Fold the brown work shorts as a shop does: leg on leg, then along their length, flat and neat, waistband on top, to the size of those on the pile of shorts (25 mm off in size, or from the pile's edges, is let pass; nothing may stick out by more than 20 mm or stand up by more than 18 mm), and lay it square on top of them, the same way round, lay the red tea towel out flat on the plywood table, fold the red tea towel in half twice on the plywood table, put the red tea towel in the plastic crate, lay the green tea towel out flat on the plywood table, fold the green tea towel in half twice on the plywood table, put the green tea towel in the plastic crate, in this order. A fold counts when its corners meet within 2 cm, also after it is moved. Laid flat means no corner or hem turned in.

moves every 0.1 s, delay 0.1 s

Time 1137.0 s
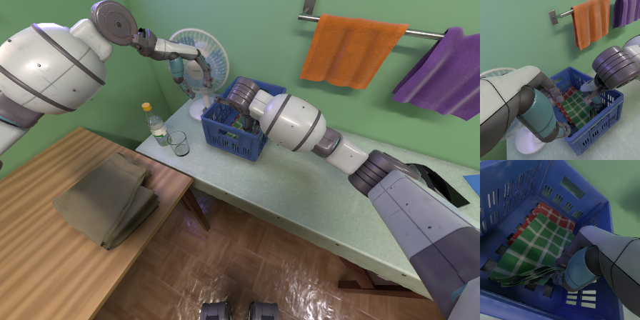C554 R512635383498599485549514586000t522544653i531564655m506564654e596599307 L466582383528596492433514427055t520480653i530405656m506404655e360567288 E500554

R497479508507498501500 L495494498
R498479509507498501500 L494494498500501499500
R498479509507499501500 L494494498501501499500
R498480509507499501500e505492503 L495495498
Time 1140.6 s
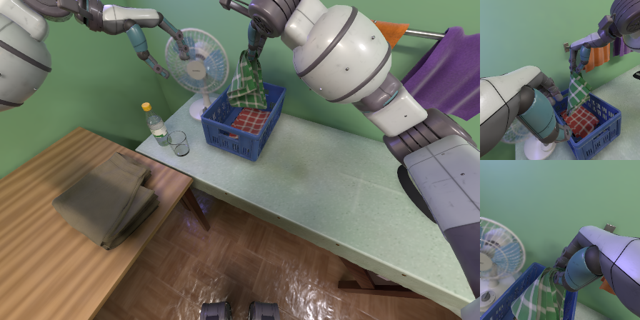C554 R511562402481592535529471591000t521544653i531564655m506564654e607573315 L453559378544590499439530427060t521482653i529402655m506402655e350563276 E500554

R500500500
hold
hold
hold
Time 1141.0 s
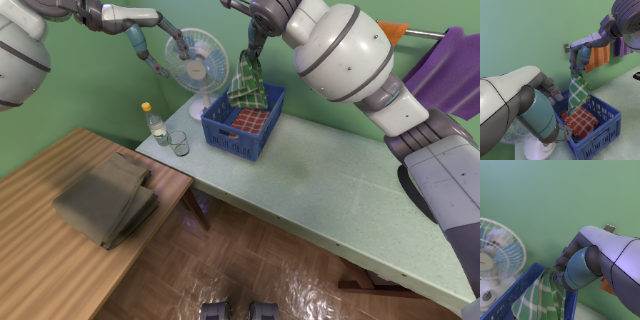C554 R511561402481592535529471591000t521544653i531564655m506564654e607573315 L453559378545589499439530427060t521482653i529402655m506402655e350563276 E500554

hold
hold
hold
hold
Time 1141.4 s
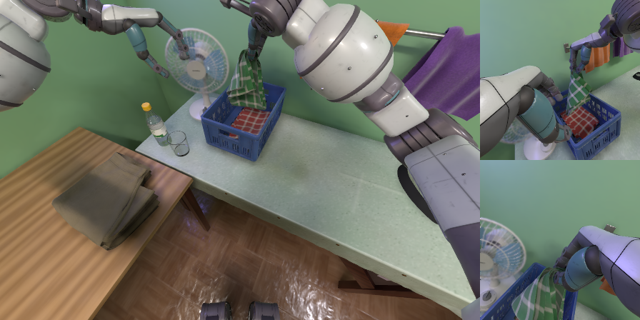C554 R511561402481592535529471591000t521544653i531564655m506564654e607573315 L453559378545589499439530427060t521482653i529402655m506402655e350563276 E500554

hold
hold
hold
hold
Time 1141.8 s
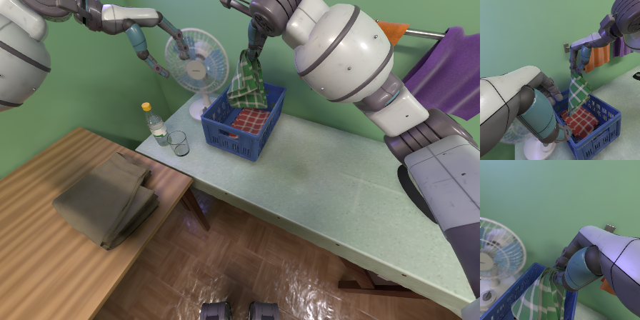C554 R511561402481592535529471591000t521544653i531564655m506564654e607573315 L453559378545589499439530427060t521482653i529402655m506402655e350563276 E500554

hold
hold
hold
hold
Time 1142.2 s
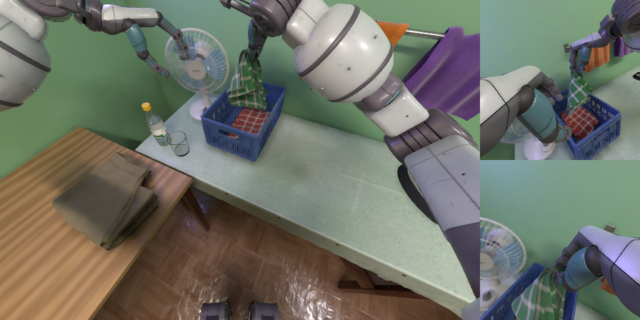C554 R511561402481592535529471591000t521544653i531564655m506564654e607573315 L453559378545589499439530427060t521482653i529402655m506402655e350563276 E500554

hold
hold
hold
hold
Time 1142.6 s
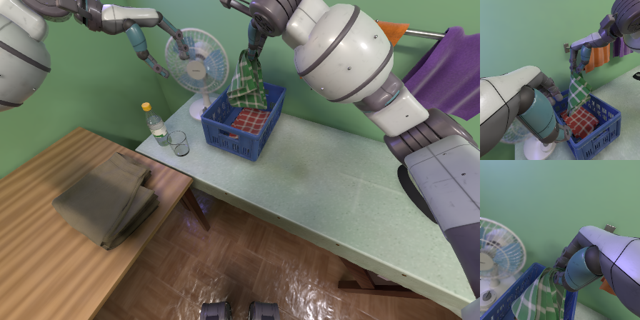C554 R511561402481592535529471591000t521544653i531564655m506564654e607573315 L453559378545589499439530427060t521482653i529402655m506402655e350563276 E500554

hold
hold
hold
hold
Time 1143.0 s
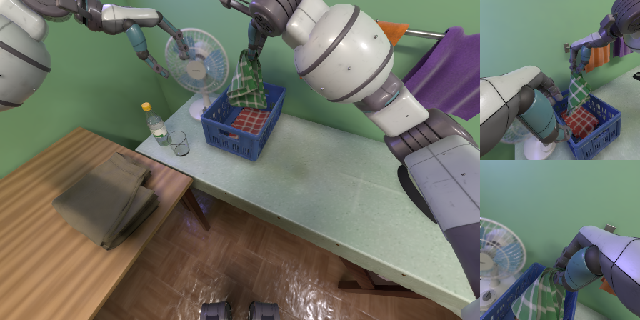C554 R511561402481592535529471591000t521544653i531564655m506564654e607573315 L453559378545589499439530427060t521482653i529402655m506402655e350563276 E500554

hold
hold
R500499499499499497500
R499497499498498495500
R499495499498497492500
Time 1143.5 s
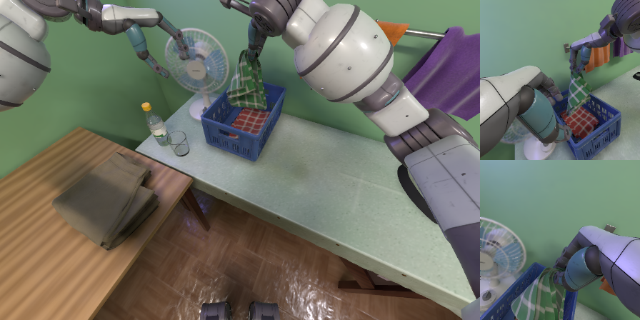C554 R511562402482592535528471591000t521544653i531564655m506564654e607572315 L453559378545589499439530427060t521482653i529402655m506402655e350563276 E500554

R499494498497496490500
R499493498497496489500
R498494498496496490500
R498494498496496490500e497481507
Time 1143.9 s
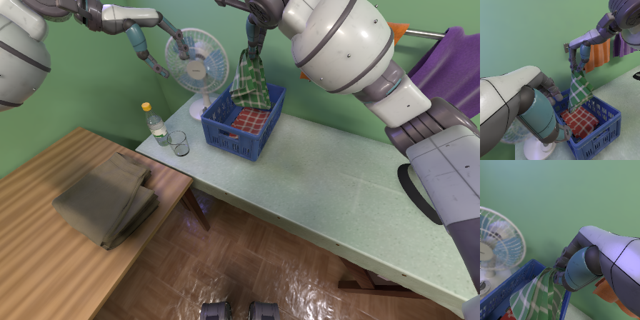C554 R511560401492595531520471594000t521544653i531564655m506564654e605567318 L453559378545589499439530427060t521482653i529402655m506402655e350563276 E500554

R499493498496496489500
R499493497497496489500
R498494498497496489500
R498495498496495489500
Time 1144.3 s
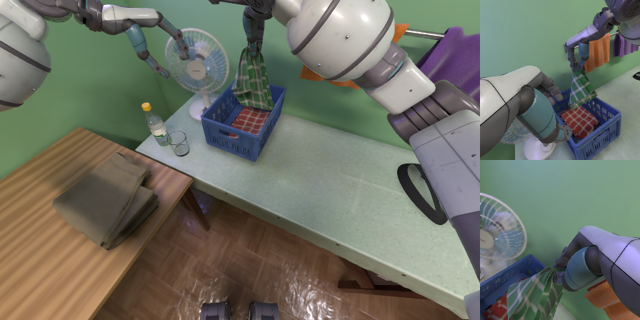C554 R511557400505596526511474596000t521544653i531564655m506564654e603560321 L453559378545589499439530427060t521482653i529402655m506402655e350563276 E500554

R499494498496495490500
R499495498496496490500
R499494498497496489500
R498494497497496489500
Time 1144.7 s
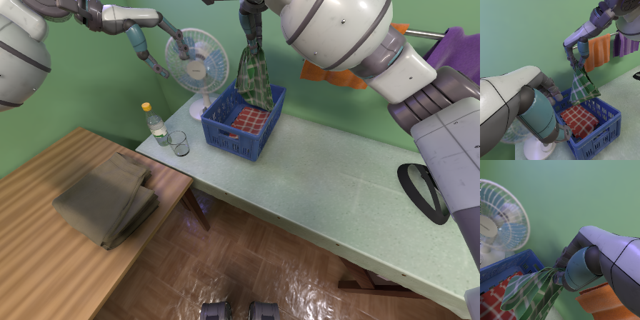C554 R511555399518596522501478598000t521544653i531564655m506564654e600554323 L453559378545589499439530427060t521482653i529402655m506402655e350563276 E500554

R498494497496496489500
R499495498496496490500
R499494498497496490500
R499496497497496490500
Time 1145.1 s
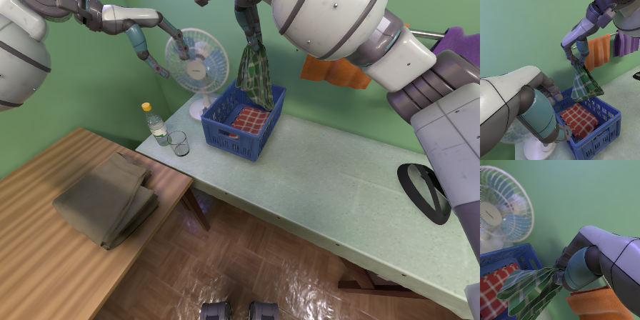C554 R511553398531593519492483598000t521545653i531564655m506564654e597548326 L453559378545589499439530427060t521482653i529402655m506402655e350563276 E500554

R499495498497496491500
R499496499497497493500e495487503
R500498499498498495500
hold
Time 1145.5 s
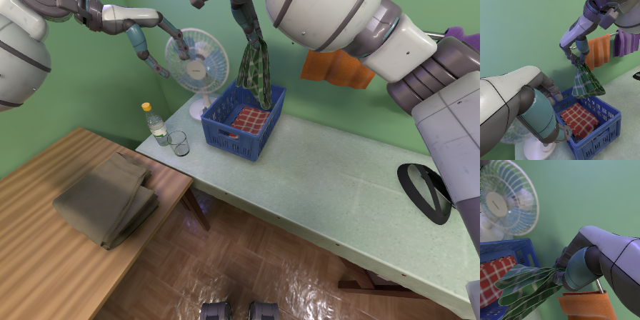C554 R511551397542589517485489598000t521545653i531564655m506564654e595543327 L453559378545589499439530427060t521482653i529402655m506402655e350563276 E500554

hold
R500500500
hold
hold
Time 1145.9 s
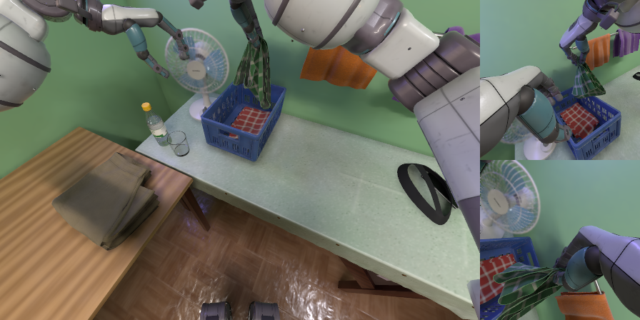C554 R512550397544588517484490598000t521545653i531564655m506564654e594542327 L453559378545589499439530427060t521482653i529402655m506402655e350563276 E500554

hold
hold
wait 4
Le496492497
Le493483496
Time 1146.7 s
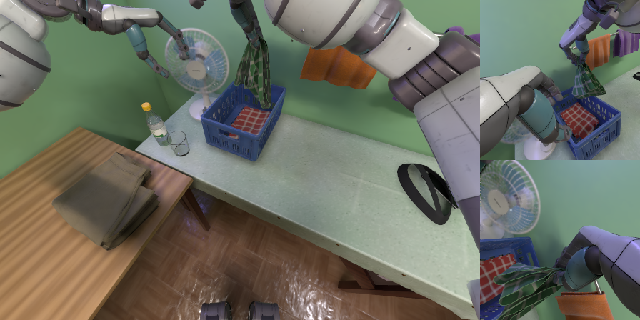C554 R512551397543589517484490598000t521545653i531564655m506564654e594542327 L453559378545589499439530427060t521482653i529402655m506402655e350563276 E500554

Le491478494
Le492478495
Le493477496
L499500500e493478495
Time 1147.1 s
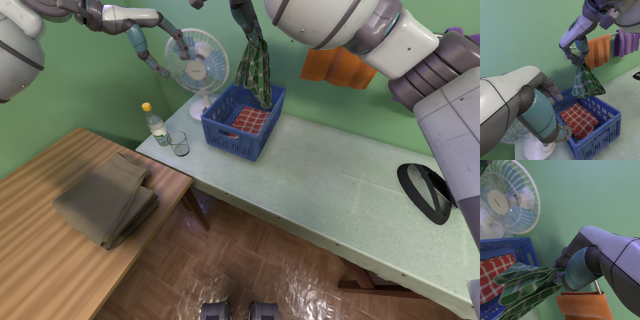C554 R512551397543589517484489598000t521545653i531564655m506564654e594542327 L453559378545590499439530427060t521482653i529402655m506402655e347555274 E500554

Le494479495
Le495479496
Le496480497
Le496482496
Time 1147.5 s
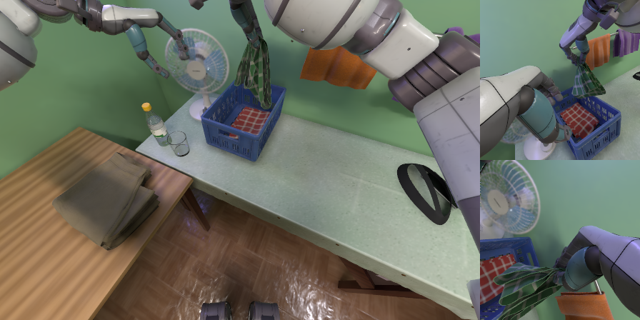C554 R512551397543589517484490598000t521545653i531564655m506564654e595542327 L453559378544590499439530427060t521482653i529402655m506402655e345546273 E500554

Le497481497
Le497480497
Le498481498
Le498481497
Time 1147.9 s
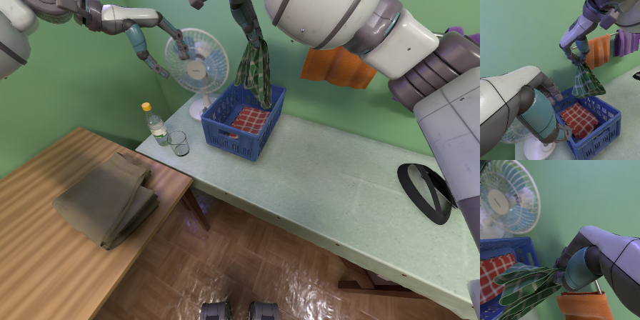C554 R512551397543589516484490598000t521545653i531564655m506564654e594542327 L453559378545590499439530427060t521482653i529402655m506402655e343538271 E500554

Le499482498
Le499483498
hold
hold
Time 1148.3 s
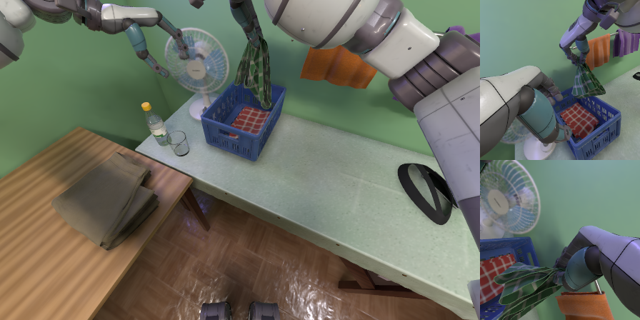C554 R512550397543589516484490598000t521545653i531564655m506564654e594542327 L453559378544590499439530427060t521482653i529402655m506402655e343531270 E500554

hold
hold
hold
L503501500500496498500t500502500i500498500m500498499
L507502499501493496500t500505500i500494500m500495499
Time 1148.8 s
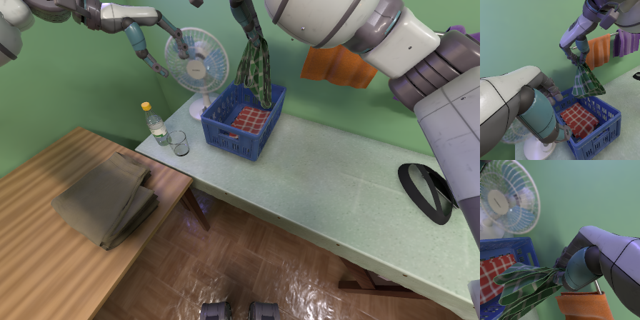C554 R512550397543589517484490598000t521545653i531564655m506564654e594542327 L453558378544590499439530427060t521482653i529402655m506402655e343530270 E500554

L511503498501489493500t500508500i500491500m500492500
L514504497501487491500t500510500i500490500m500490500e496496491
L516504496500486490500t500510500i500490500m500490500
L517504496501486490500
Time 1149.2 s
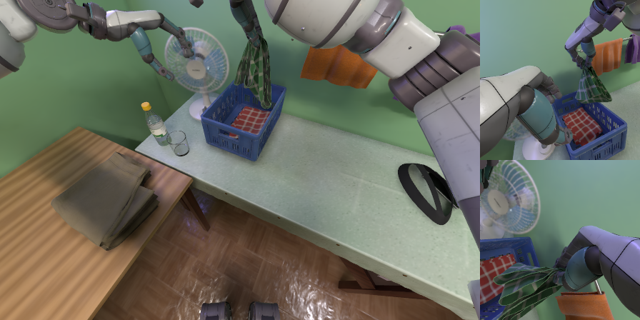C554 R512550397543589516484490598000t521545653i531564655m506564654e594542327 L457560378551586506452535419076t521490653i530393655m506394654e341530267 E500554

L516505496501486491500e497502494
L515505496501487491500e499512498
L515505497500487491500e499521500
L515507497500487491500e500529502
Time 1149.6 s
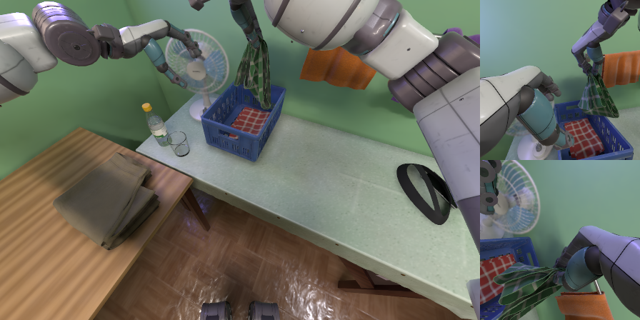C554 R512551397543589517484489598000t521545653i531564655m506564654e594542327 L464562377560578518473540413089t521497653i530387655m506387654e340531265 E500554

L516502498501486491500
L517505497501486491500
L518505497501485490500
L517504497501485490500
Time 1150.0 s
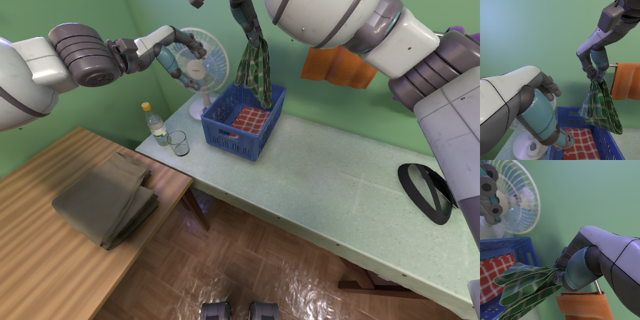C554 R512550397543589517484490598000t521545653i531564655m506564654e594542327 L470563376565570529495542410089t521497653i530387655m506387654e341542267 E500554

L517505497500485490500
L517505498500485490500
L519505497501485490500
L519505497501485490500
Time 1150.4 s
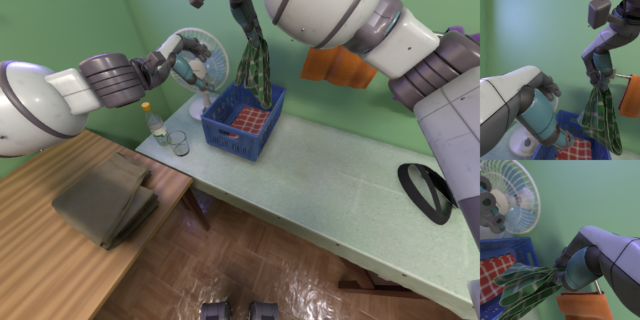C554 R512550397543589517484490598000t521545653i531564655m506564654e594542327 L477564375566561543520541411089t521497653i530387655m506387654e346555272 E500554

L519506497501485491500
L519506497501486491500
L515505498500489493500
hold
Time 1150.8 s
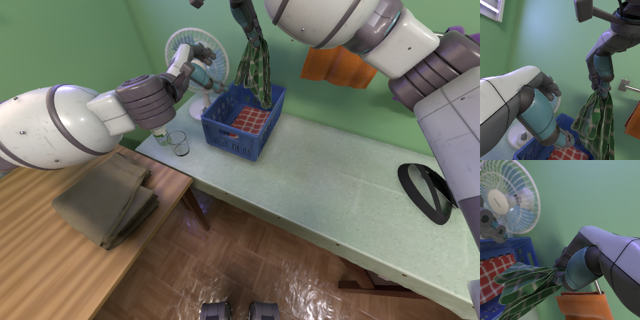C554 R512550397543589517484490598000t521545653i531564655m506564654e594542327 L484565374564551558543538418089t521497653i530387655m506387654e355568281 E500554

hold
hold
L500500499500500500500
hold
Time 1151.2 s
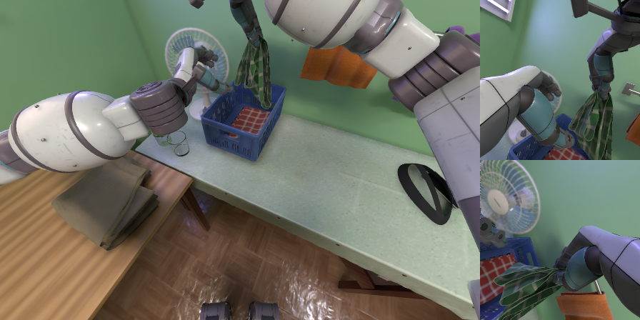C554 R512550397543589517484489598000t521545653i531564655m506564654e594542327 L486566374562549561548537420089t521497653i530387655m506387654e358571284 E500554

hold
L500500501
hold
hold
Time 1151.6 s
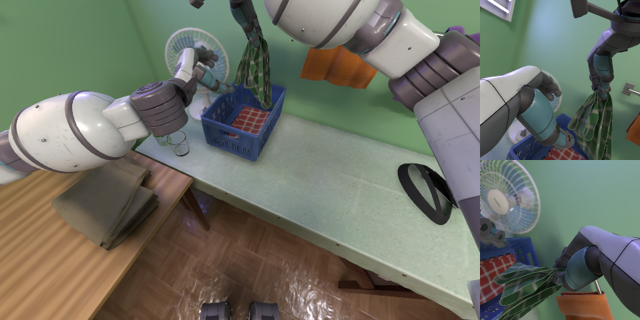C554 R512550397543589517484490598000t521545653i531564655m506564654e594542327 L486566374562549561548537420089t521497653i530387655m506387654e358571284 E500554

hold
hold
hold
hold
hold
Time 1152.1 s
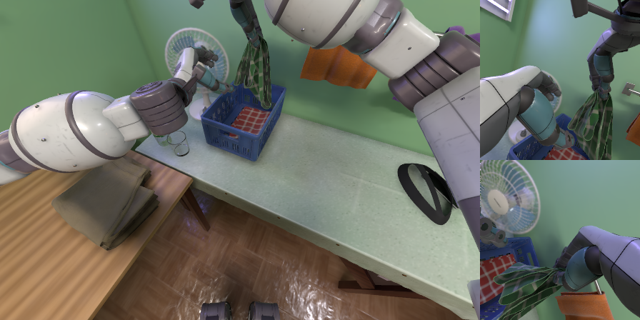C554 R512550397543589517484490598000t521545653i531564655m506564654e594542327 L486565374562549561548537420089t521497653i530387655m506387654e358571284 E500554

hold
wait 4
L503501501500498499500
L506503501500495497500
L511505502501492495500
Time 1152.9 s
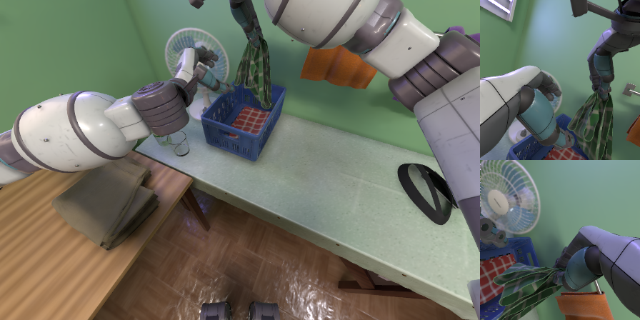C554 R512550397543589517484489598000t521545653i531564655m506564654e595542327 L487566375562549562550536421089t521497653i530387655m506387654e359571284 E500554

L513507503501490493500
L515507504500490493500
L514507504500490493500
L514507504500489493500
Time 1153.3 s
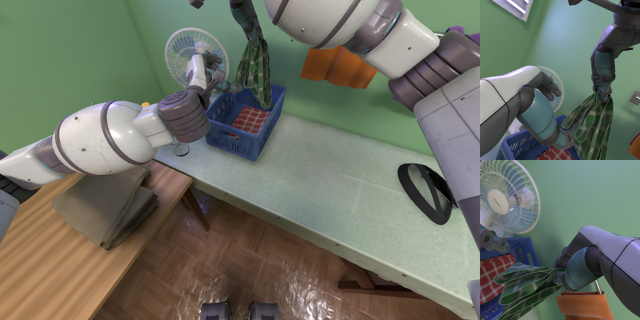C554 R512550397543589517484490598000t521545653i531564655m506564654e594542327 L492568376558543569563531429089t521497653i530387655m506387654e368580290 E500554

L514507504501489493500e534521516
L515507504501489493500e535519516
L515507504501489493500e535518514
L514507503500490494500
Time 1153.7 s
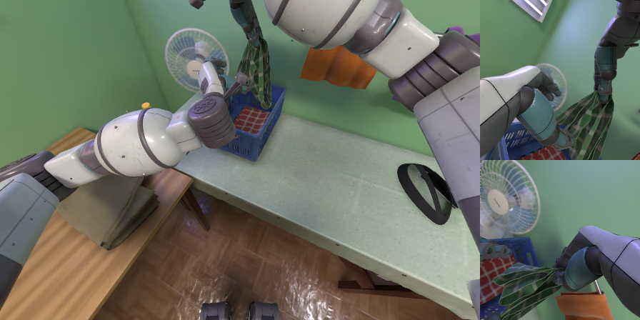C554 R512550397544589517484489598000t521545653i531564655m506564654e594542327 L497571378550537578576525439089t521497653i530387655m506387654e381589297 E500554

L512505503500491495500
L509505502500493496500
L507503502500495497500
L503501502500497498500
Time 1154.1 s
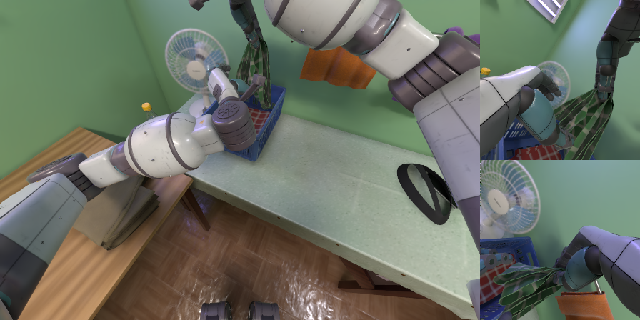C554 R512551397543589517484490598000t521545653i531564655m506564654e594542327 L501573380544533583584519448089t521497653i530387655m506387654e393596301 E500554

hold
L500500500
hold
Lt500497500i500502500m500502500
L501500503t500493500i500505500m500506500
L502501507t500490500i500508500m500509500
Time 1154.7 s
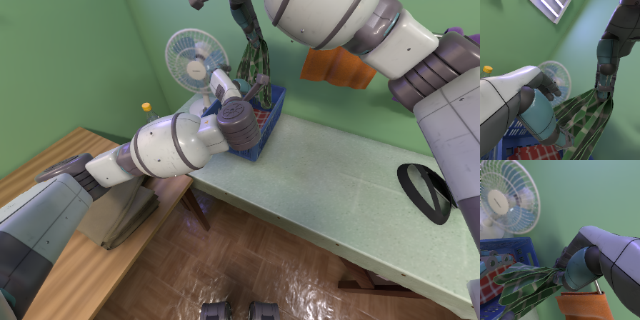C554 R512551397543589517484489598000t521545653i531564655m506564654e595542327 L502573380543533584585518450089t521496653i530387655m506387654e396597302 E500554

L503502509t500489500i500510500m500510500
L504502510t500489500i500511500m500510500e503497504
L504501509t500489500i500511500m500511500e503497505
L503501508t500491500i500511500m500511500e503498504
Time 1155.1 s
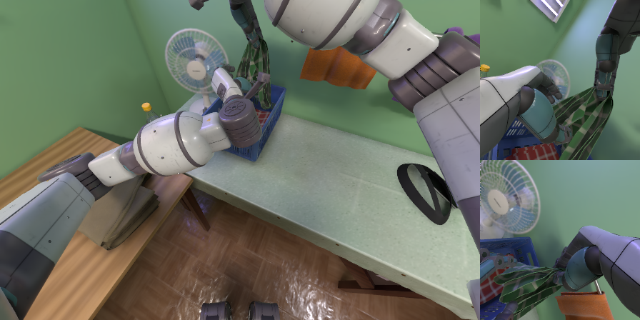C554 R512551397543589517484490598000t521545653i531564655m506564654e595542327 L503574383543533584585518450064t521484653i529399655m506399654e397597302 E500554

L503502506t500502500i500502500m500501500
L503501505t501492499i500507499m500503500
L502501504t502478495i500515497m500507498
L501501503t503464491i500523495m501513497
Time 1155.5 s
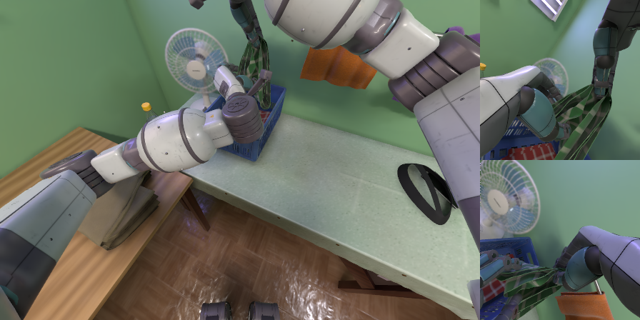C554 R512550397543589517484489598000t521545653i531564655m506564654e594542327 L504574386543533584585518450050t521477653i529407654m506406654e398596304 E500554

L501500503t503470491i500520495m501513497
L502500503t501485496m500509499
L502501503t500499501i500504500m500505500
L502501503t499504503i500502501m500502502
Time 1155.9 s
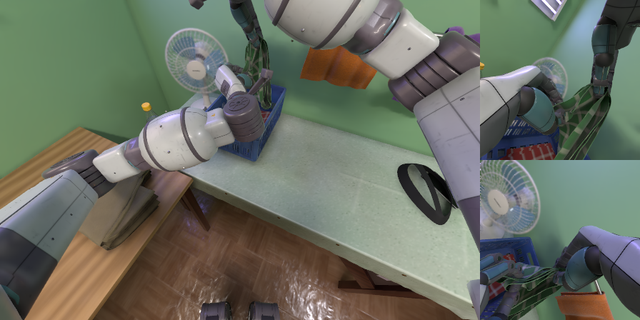C554 R512551397543589517484489598000t521545653i531564655m506564654e595542327 L505574387543533584585518450003t524447647i530427651m506422651e399596304 E500554

L502501503t499508504i500500502
L501501503t499507503
L501501502t499506502m500501501
hold
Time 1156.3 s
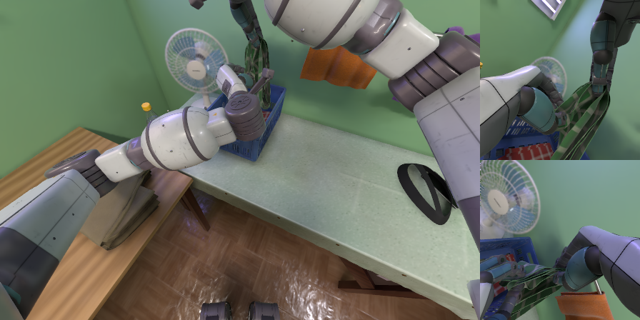C554 R512551397543589517484490598000t521545653i531564655m506564654e594542327 L506574389543533584585518450009t522454651i530427653m506423653e400597304 E500554

Lt499504502i500499501
L500500501
Lt500502501
Lm499501500
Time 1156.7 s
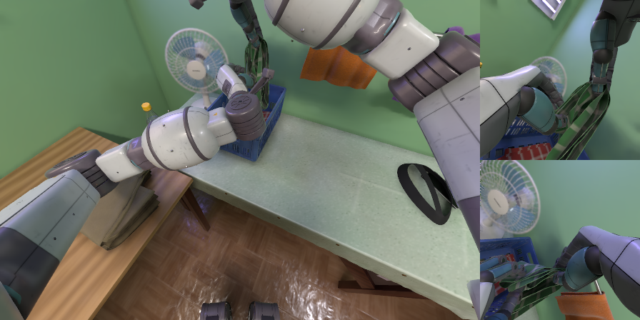C554 R512551397543589517484489598000t521545653i531564655m506564654e594542327 L506574389543533584585518450014t521459653i530425654m506424654e400597304 E500554

hold
hold
hold
hold
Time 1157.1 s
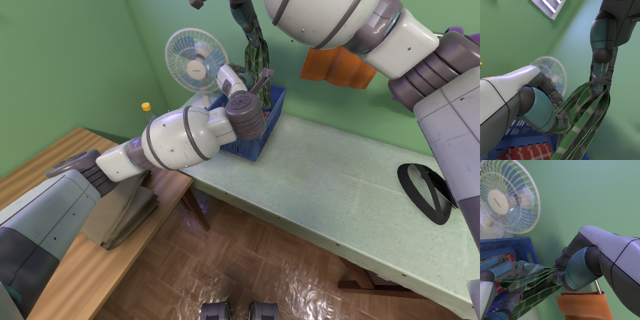C554 R512551397543589517484490598000t521545653i531564655m506564654e594542327 L506574389543533584585518450014t522460653i530425654m505425654e400597304 E500554

L497497493t500501500i500499500m500499500e495497499
L493495487t500511502i500489502m500489502e491497497
L491494483t500528502i500472502m500472502e490498496
L492496483t500535500i500469501m500468501e491501495
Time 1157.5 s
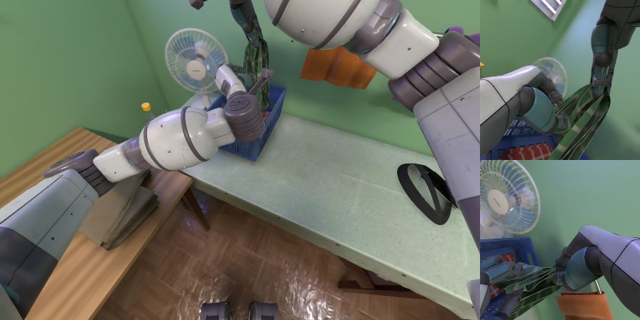C554 R512551397543589517484489598000t521545653i531564655m506564654e594542327 L504573387543533584585518450020t522462653i530422655m505422655e398596304 E500554

L494496485t500527498i500473498m501478499e493501496
L496498489t500514498i500486498m501486498e495500497
L498500494m500493499
L499500497
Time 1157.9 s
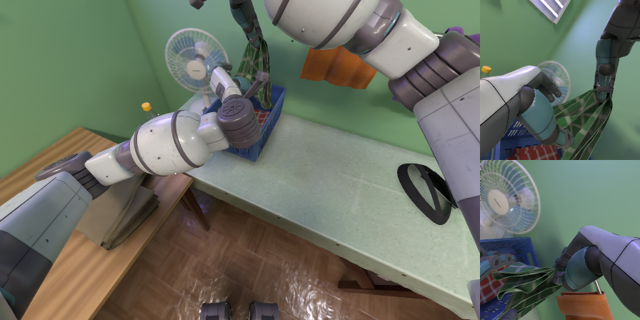C554 R512551397543589517484490598000t521545653i531564655m506564654e595542327 L502572381543533584585518450088t521497653i530387655m506390655e396596302 E500554

hold
L500500499
hold
hold
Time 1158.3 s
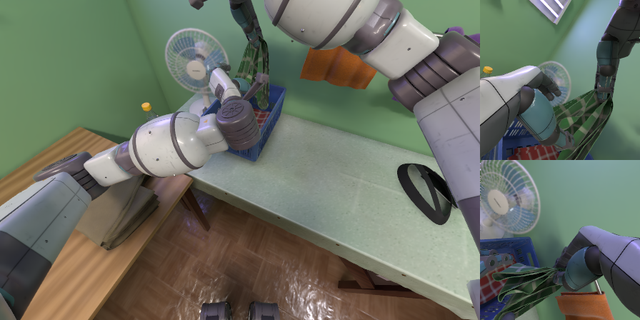C554 R512551397543589517484490598000t521545653i531564655m506564654e595542327 L501572380543533584585518450092t521498653i530386655m506386655e395596302 E500554

hold
hold
hold
hold
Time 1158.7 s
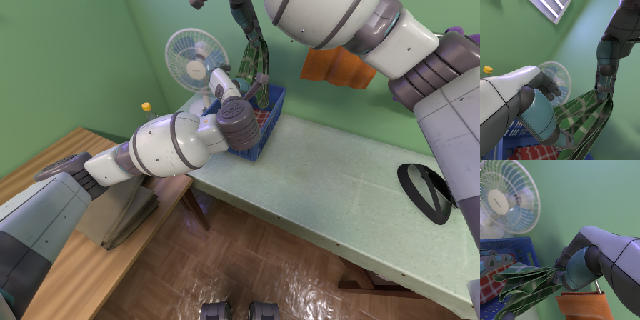C554 R512551397543589517484490598000t521545653i531564655m506564654e595542327 L502572380543533584585518450092t521498653i530386655m506386655e395596302 E500554

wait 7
L499500501t500497500i500501500m500501500
L498500502t500493500i500505500m500504500
L497500503t500490500i500508500m500508500
L497499503t500494500i500510500m500510500
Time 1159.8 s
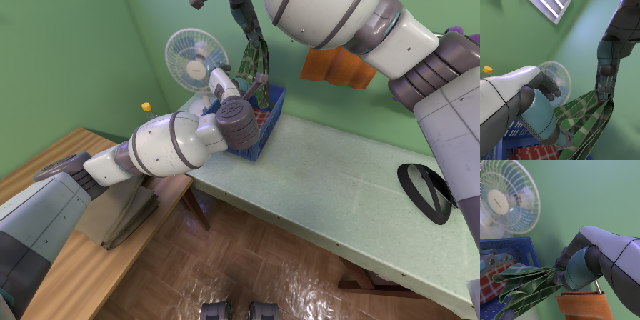C554 R512551397543589517484490598000t521545653i531564655m506564654e594542327 L501572380543533584585518450084t522494653i530389655m506388655e395596302 E500554

L498499503t500495500i500505500m500505500
L499499503t500496500i500505500m500505500
L500500503t500495500m500501499
L500500503t501485499i500510499m500505499
